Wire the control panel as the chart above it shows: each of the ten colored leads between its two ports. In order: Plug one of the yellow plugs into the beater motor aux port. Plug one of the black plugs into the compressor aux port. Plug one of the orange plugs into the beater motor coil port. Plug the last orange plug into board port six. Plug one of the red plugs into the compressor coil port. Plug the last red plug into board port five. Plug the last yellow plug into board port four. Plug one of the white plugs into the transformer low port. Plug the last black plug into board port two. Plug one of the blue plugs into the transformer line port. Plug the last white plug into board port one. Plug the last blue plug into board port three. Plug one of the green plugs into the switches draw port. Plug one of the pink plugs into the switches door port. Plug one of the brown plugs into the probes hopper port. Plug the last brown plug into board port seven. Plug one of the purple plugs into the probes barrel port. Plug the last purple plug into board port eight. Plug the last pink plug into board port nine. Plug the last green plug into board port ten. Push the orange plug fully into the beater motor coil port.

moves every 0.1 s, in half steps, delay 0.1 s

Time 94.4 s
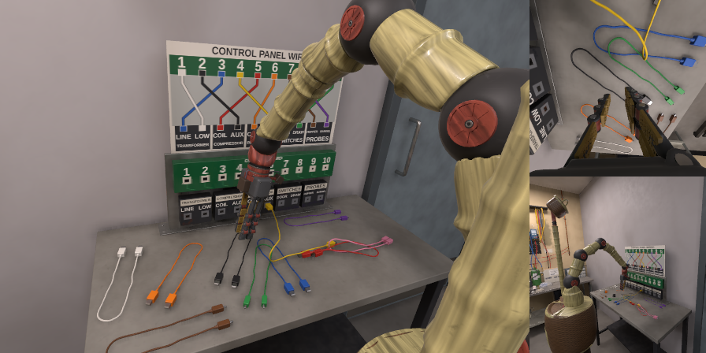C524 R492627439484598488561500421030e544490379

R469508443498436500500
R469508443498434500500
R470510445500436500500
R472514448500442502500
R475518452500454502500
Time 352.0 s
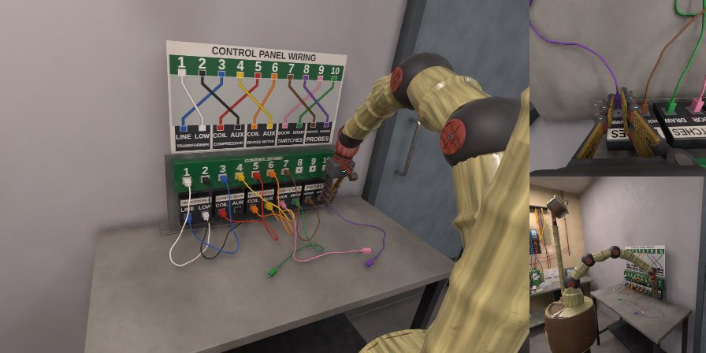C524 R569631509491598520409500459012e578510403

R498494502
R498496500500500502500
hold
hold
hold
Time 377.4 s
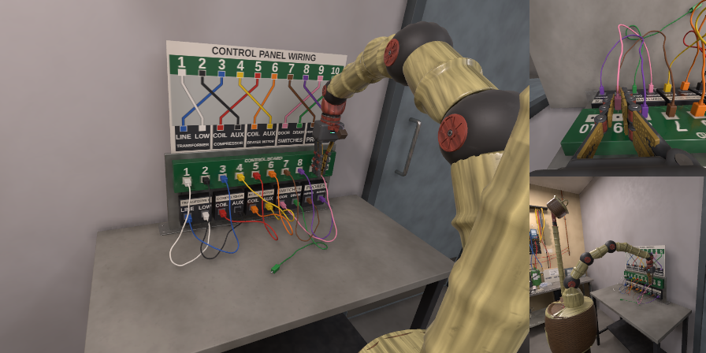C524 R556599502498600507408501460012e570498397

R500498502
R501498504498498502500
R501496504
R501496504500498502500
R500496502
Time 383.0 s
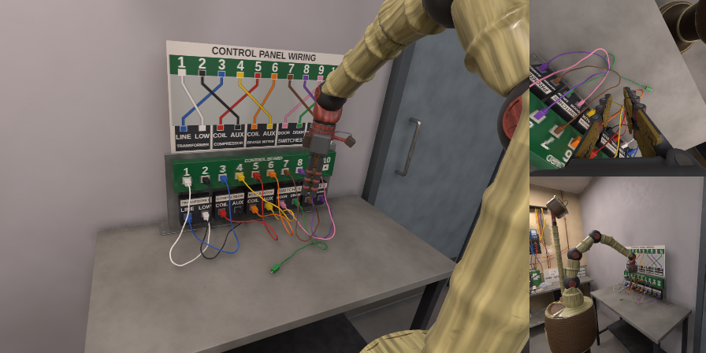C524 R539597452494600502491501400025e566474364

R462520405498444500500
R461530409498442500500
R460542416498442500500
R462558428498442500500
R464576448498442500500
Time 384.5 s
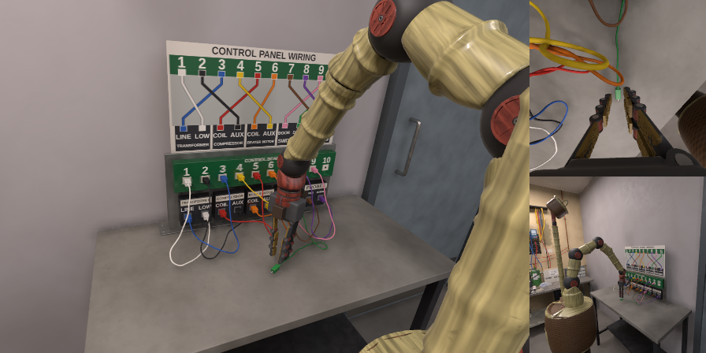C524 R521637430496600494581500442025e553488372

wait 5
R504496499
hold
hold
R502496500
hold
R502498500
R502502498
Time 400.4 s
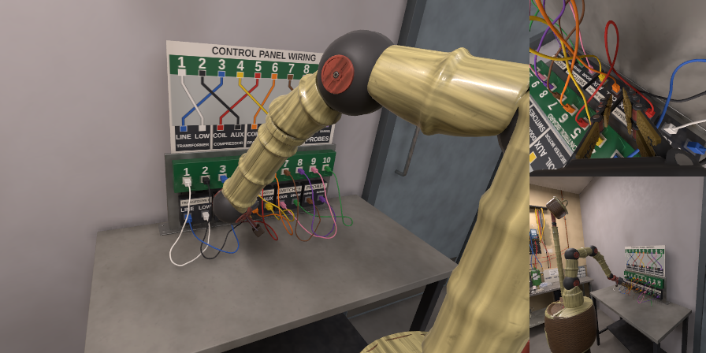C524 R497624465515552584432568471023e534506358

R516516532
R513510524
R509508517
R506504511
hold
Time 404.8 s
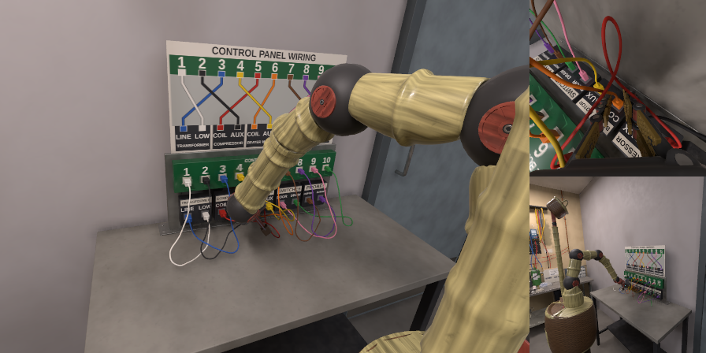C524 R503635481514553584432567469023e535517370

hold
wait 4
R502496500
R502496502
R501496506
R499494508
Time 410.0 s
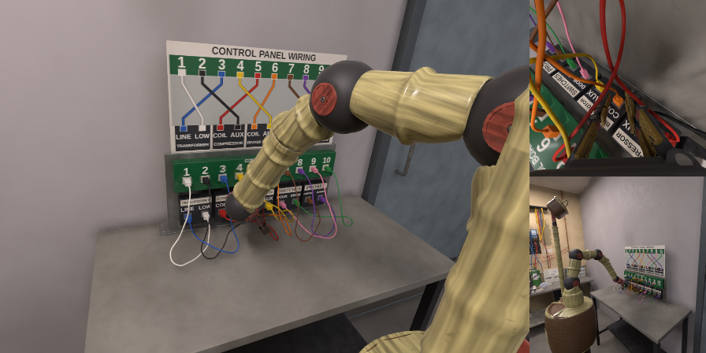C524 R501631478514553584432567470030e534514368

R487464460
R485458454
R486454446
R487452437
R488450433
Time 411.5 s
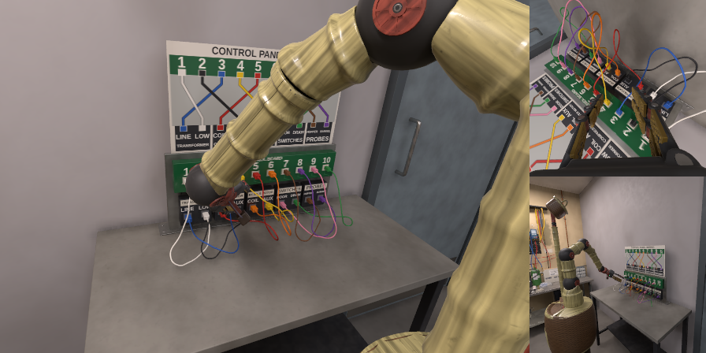C524 R487600439515553584432567470060e539489339

hold
hold
R506488491
R512474477
R521452458
R526436444
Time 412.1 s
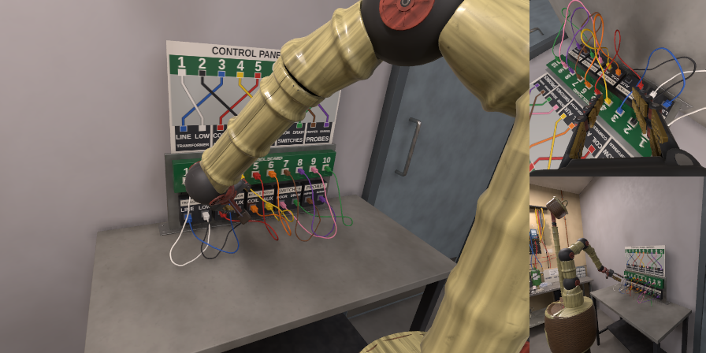C524 R488598437514553584432567470060e541487338

R530432442
R527438448
R519456462
R512472477
R506486491
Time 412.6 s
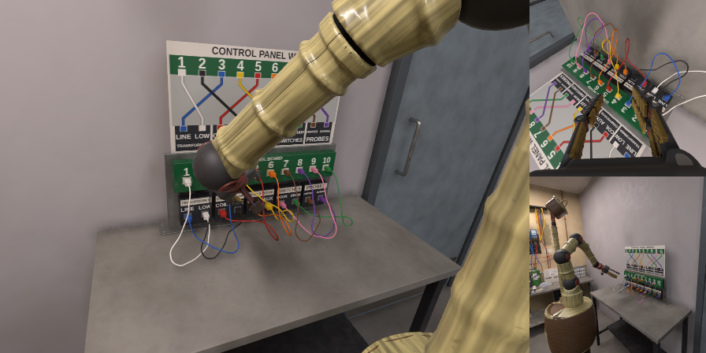C524 R494583424514553584432567469060e554478326

hold
hold
hold
hold
hold
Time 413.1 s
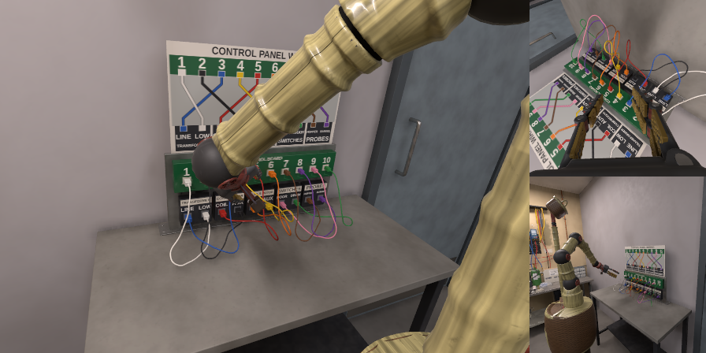C524 R495582423514553584432567470060e554477326

hold
hold
hold
hold
hold
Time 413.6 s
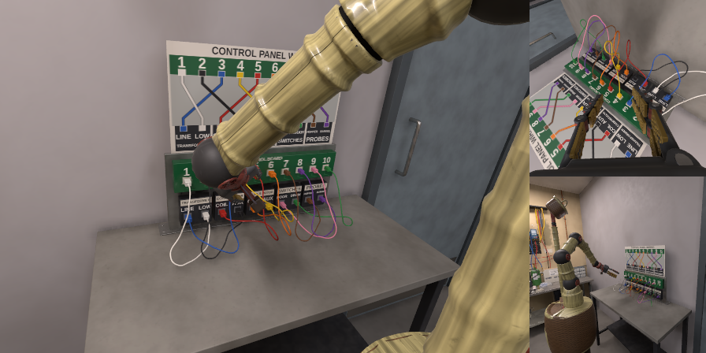C524 R495582423515553584432567470060e554477326

done
